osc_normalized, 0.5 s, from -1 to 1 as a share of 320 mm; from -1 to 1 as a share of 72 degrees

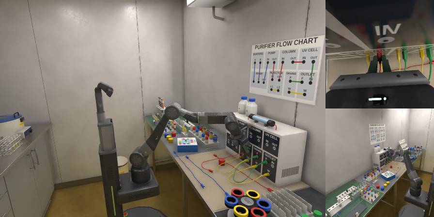R 687 -355 119, 50 -1 -87, -2 -100 0, 13. Base. Camera -111 -1290 683, 26 94 -23, 96 -28 -4

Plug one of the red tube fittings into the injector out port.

[-0.017, 0.001, -0.005, 0.000, 0.002, -0.006, 0.50, 0.003, -0.001, 0.001]
